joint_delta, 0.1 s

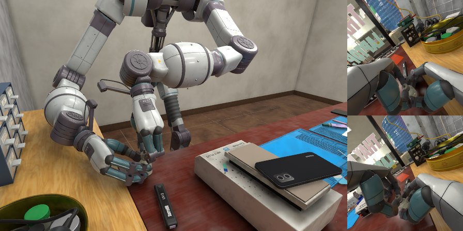R joints 10 34 7 98 95 -36 9, 625 -358 25, 31 86 -41, 94 -34 0, 26, tips 21 33 153, 33 79 154, 9 80 154. L joints 81 -7 -89 81 18 -88 87, 630 -344 49, 5 1 -100, -100 2 -5, 6, tips 25 -36 133, 27 -71 135, 9 -54 92. Torso joints 482. Camera 1063 -510 365, -81 45 -38, 48 88 2

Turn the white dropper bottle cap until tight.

R502499499498500500499485t500518495i499491498m499493497 L535561477542571691313494t501486494i502513493m500501496
